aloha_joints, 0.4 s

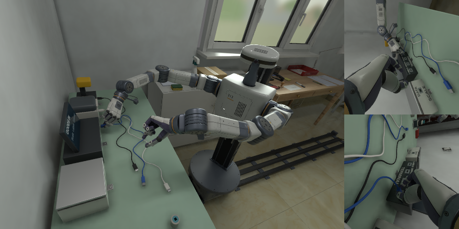R joints 97 55 -95 66 110 -39 -77, 755 -402 53, 63 -28 -72, 41 91 1, 0, tips 17 37 123, 16 59 124, 6 45 63, -10 43 56, -22 42 51. L joints 98 -2 -64 29 108 -67 -102, 748 -89 171, 64 -30 -70, 42 91 0, 17, tips 15 -25 124, 15 -69 125, 6 -44 74, -10 -40 66, -22 -39 59. Torso joints 523. Base. Camera 1059 264 638, -64 -50 -58, -68 73 11
[1.706, -0.037, -1.115, 0.510, 1.882, -1.163, -1.785, 0.17, 0.015, -0.025, 0.124, 0.015, -0.069, 0.125, 0.006, -0.044, 0.074, -0.010, -0.040, 0.066, -0.022, -0.039, 0.059, 1.696, 0.952, -1.666, 1.149, 1.918, -0.673, -1.348, 0.00, 0.017, 0.037, 0.123, 0.016, 0.059, 0.124, 0.006, 0.045, 0.063, -0.010, 0.043, 0.056, -0.022, 0.042, 0.051, 0.523, 0.000, 0.000, 0.000]

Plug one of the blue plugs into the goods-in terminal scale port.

[1.706, -0.054, -1.112, 0.475, 1.885, -1.166, -1.805, 0.17, 0.015, -0.025, 0.124, 0.015, -0.069, 0.125, 0.006, -0.044, 0.074, -0.010, -0.041, 0.066, -0.021, -0.039, 0.060, 1.683, 0.914, -1.673, 1.058, 1.983, -0.674, -1.429, 0.00, 0.019, 0.069, 0.107, 0.023, 0.026, 0.107, 0.006, 0.045, 0.062, -0.010, 0.043, 0.055, -0.022, 0.042, 0.051, 0.526, 0.000, 0.000, 0.000]
